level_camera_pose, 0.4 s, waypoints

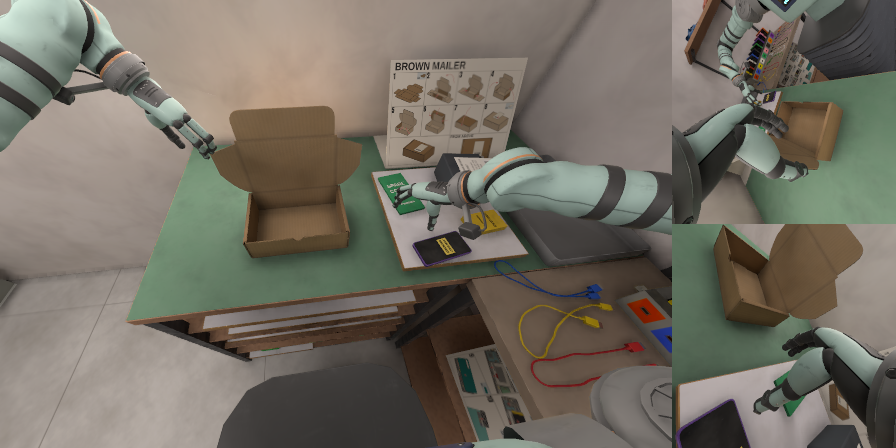R 181 390 317, 0 100 9, -72 -6 69, 77, tips 12 -5 105, 18 84 105, 3 84 106. L -269 271 378, 5 99 14, -93 -1 38, 51, tips 12 -8 105, 18 -71 105, 3 -71 105. Base. Head -8 44. Camera 503, 2 80 59, 100 -2 0
R545597329500600509428494569077t500500500i500500500m500500500 L433568344505599514407499538051t500500500i500500500m500500500 B500500500 E500500

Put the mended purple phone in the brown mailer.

R561597324500600503461497592076t500501500 B500499500
